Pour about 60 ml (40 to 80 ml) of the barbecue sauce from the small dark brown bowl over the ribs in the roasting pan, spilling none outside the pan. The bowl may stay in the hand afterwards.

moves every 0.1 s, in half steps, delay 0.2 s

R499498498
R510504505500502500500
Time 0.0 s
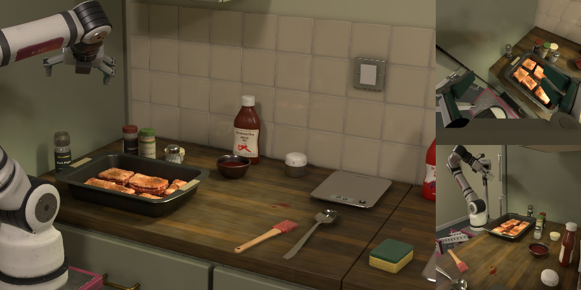C519 R419595663472561574596511527120e367581569

R528514518497508499500
R547528532496512498500
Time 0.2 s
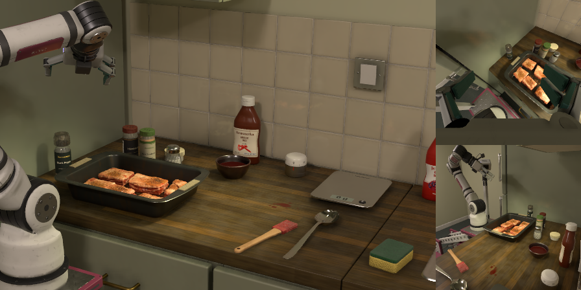C519 R420595664473561574596511526120e367581569

R563538543496516498500
R573544548494520499500
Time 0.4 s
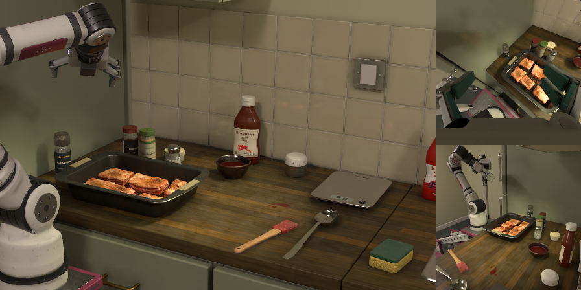C519 R425599667476563574597511522120e369578572

R577548550494522499500
R577548550495520496500
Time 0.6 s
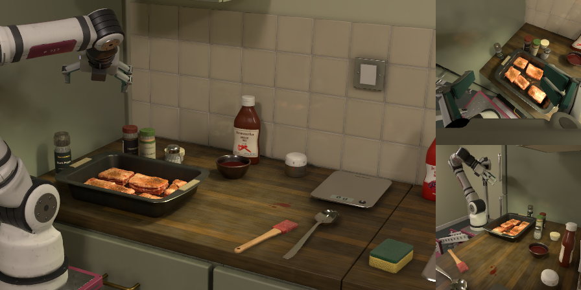C519 R433604673482564574598511515120e372574578

R578548552495520496500
R576546551495522496500
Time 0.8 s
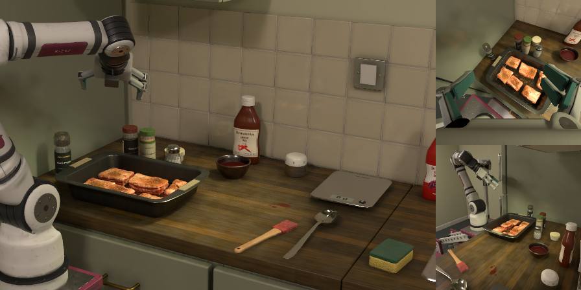C519 R441609679488566574599511507120e376570585

R576546551493522497500
R577548553493522497500
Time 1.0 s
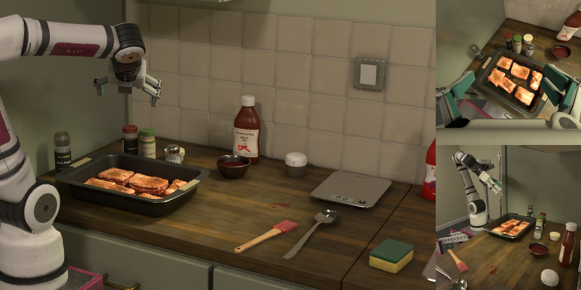C519 R450615685494568573599510499120e380567592

R578548552495522496500
R578548552495522496500
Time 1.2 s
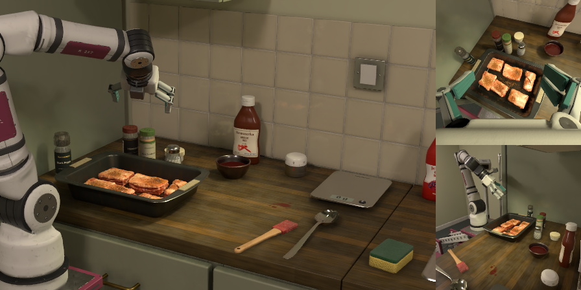C519 R460622692501570571599509489120e386564600

R576548551495522496500
R575550554495522496500
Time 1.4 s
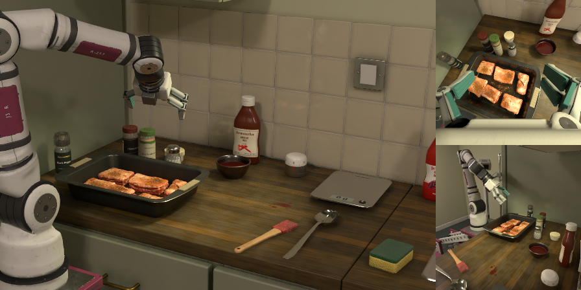C519 R467626696506571570598508483120e391562608

R574550553495522496500
R574552553496522498500
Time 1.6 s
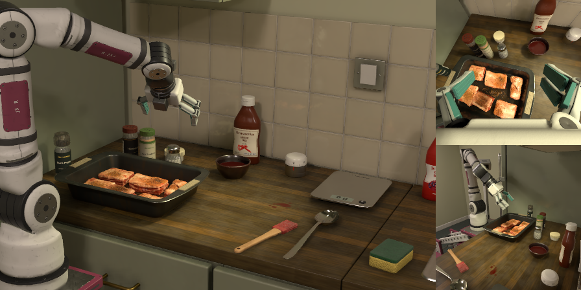C519 R475632702512573568597507476120e397561616

R573552555495522496500
R570552555495522496500
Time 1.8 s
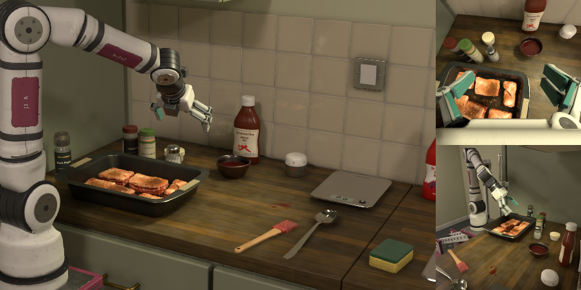C519 R483638708517574565595506468120e403561626

R570554555495522496500
R567554552495520496500
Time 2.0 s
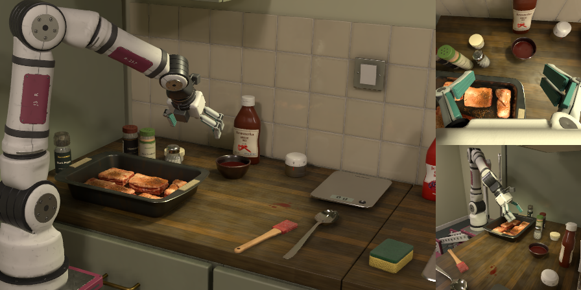C519 R491645715523575561592504460120e409562635

R561554551495520496500
R550548544498518497500e532528572
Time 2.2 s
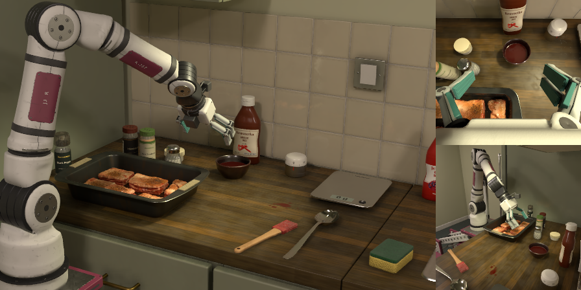C519 R498651720528577558589502454120e414565644

R530536533499512498500
R516520518499508498500
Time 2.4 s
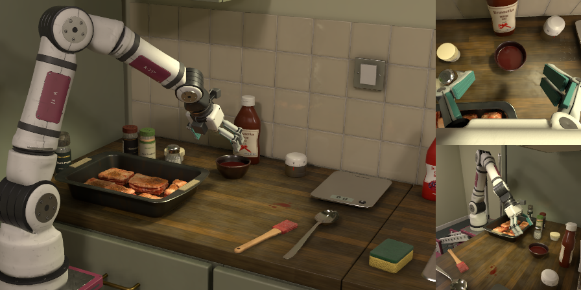C519 R504657726532577555585501448120e418568652

R507506507
hold
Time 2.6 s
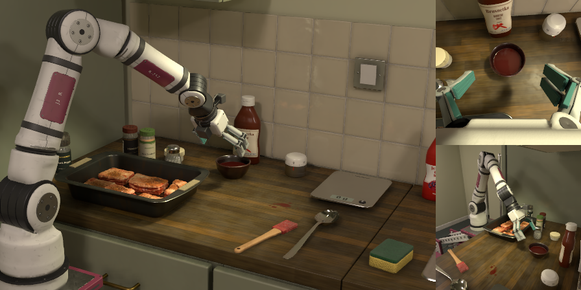C519 R506661728534578553584500445120e419570656

hold
hold
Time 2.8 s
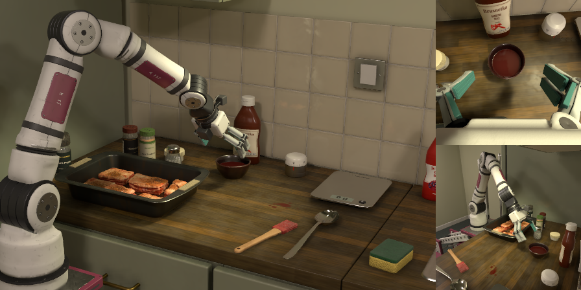C519 R507661728535577553583500445120e420570656

hold
hold
R498492497
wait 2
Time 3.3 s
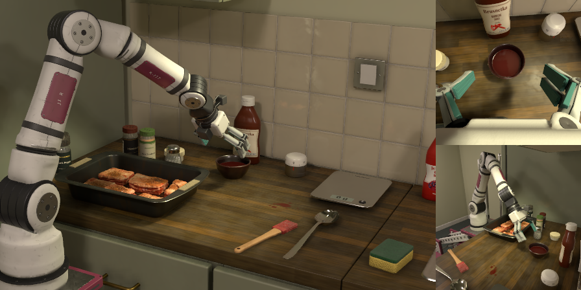C519 R507661728535577553583500445120e419570656

hold
R501508509
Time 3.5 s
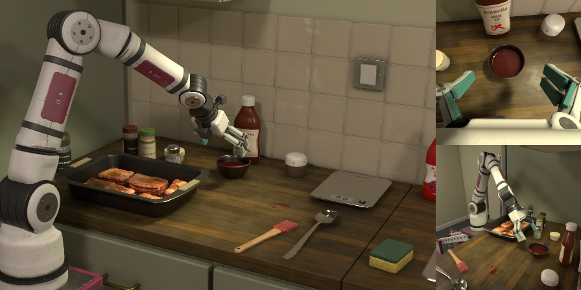C519 R506660728535577553583500445120e419570656

R504522521
R510536531
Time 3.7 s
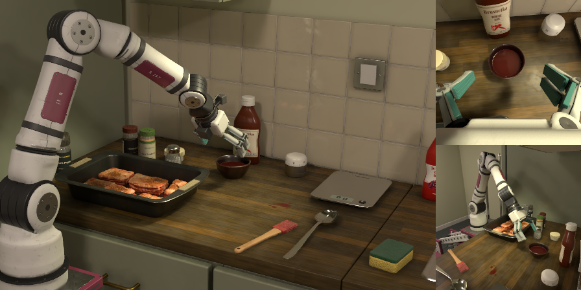C519 R506660728535577553583500445120e420570657

R517542534502500499500
R520546535
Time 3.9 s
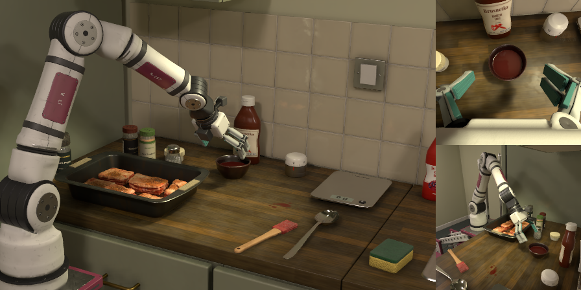C519 R507664731535577553584500445120e422572660

R520542532
R516532525
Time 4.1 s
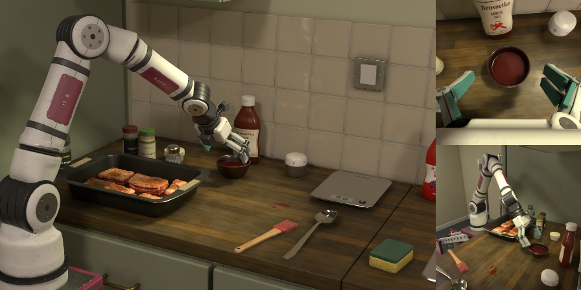C519 R509670735535577553583500445120e426576664

R512526519
R506512510
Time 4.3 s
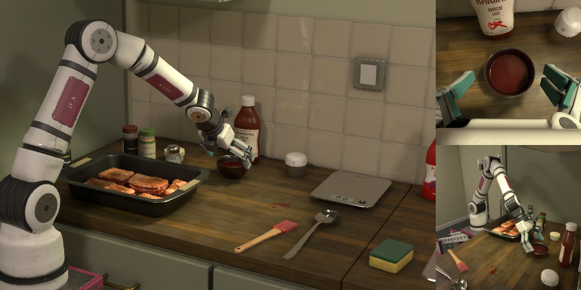C519 R512674739535577553584500445120e429579667

R503504505
hold
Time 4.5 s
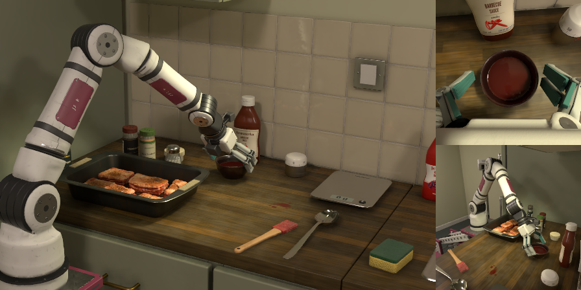C519 R513677741535577553584500445120e431580669

hold
hold
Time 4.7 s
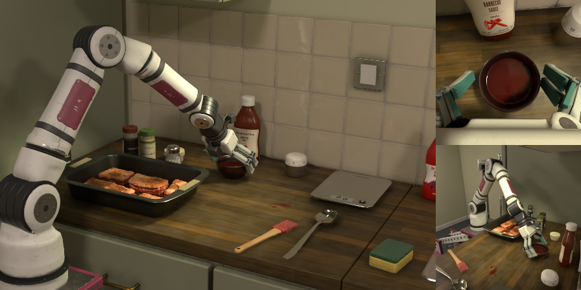C519 R513678741535577553584500445120e431580669

R499496498500500500464
hold
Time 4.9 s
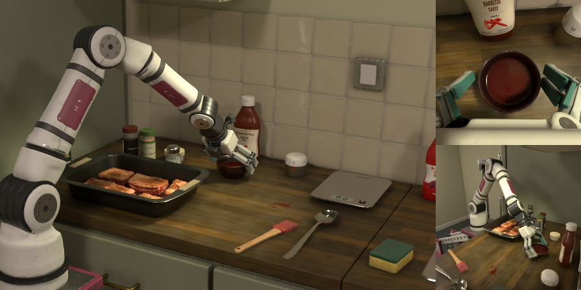C519 R513678741535577553583500445120e431580669

hold
hold
